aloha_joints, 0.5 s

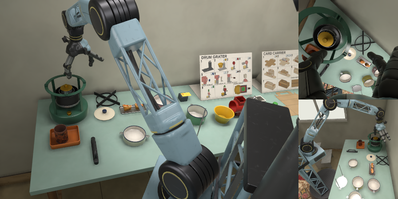R joints 25 40 -15 75 7 59 70, 738 -474 1053, 4 -13 -99, -32 -94 11, 119, tips 0 -74 176, 30 124 158, 0 68 178, -30 125 157. Torso joints 485. Base. Camera 100 451 1695, 20 -77 -60, -94 -32 10
[0.430, 0.696, -0.269, 1.316, 0.114, 1.033, 1.214, 0.78, 0.000, -0.074, 0.176, 0.030, 0.124, 0.158, 0.000, 0.068, 0.178, -0.030, 0.125, 0.157, 0.485, 0.000, 0.000, 0.000]

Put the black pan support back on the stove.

[0.482, 0.664, -0.328, 1.389, 0.135, 0.911, 1.265, 0.59, 0.000, -0.060, 0.176, 0.030, 0.125, 0.157, 0.000, 0.052, 0.178, -0.030, 0.124, 0.157, 0.485, 0.000, 0.000, 0.000]
